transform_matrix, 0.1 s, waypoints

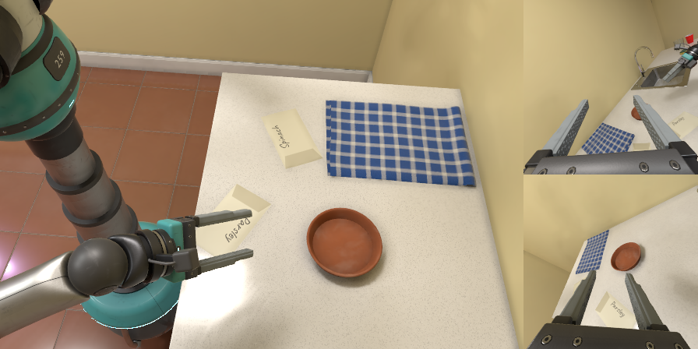R 402 -215 199, 72 50 -47, 11 -76 -64, 52. L 343 200 394, 71 -70 -7, -67 -63 -39, 80. Camera 448 -529 829, -4 56 -83, 100 9 1
right matrix: 0.681 0.108 0.724 0.402 -0.413 -0.760 0.502 -0.215 0.604 -0.641 -0.473 0.199; gripper: 0.052
left matrix: -0.233 -0.667 0.708 0.343 -0.326 -0.632 -0.703 0.200 0.916 -0.395 -0.070 0.394; gripper: 0.080

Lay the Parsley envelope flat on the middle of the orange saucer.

right matrix: 0.695 0.016 0.719 0.401 -0.459 -0.760 0.460 -0.208 0.554 -0.649 -0.521 0.190
left matrix: -0.234 -0.667 0.707 0.343 -0.326 -0.632 -0.703 0.200 0.916 -0.395 -0.070 0.394
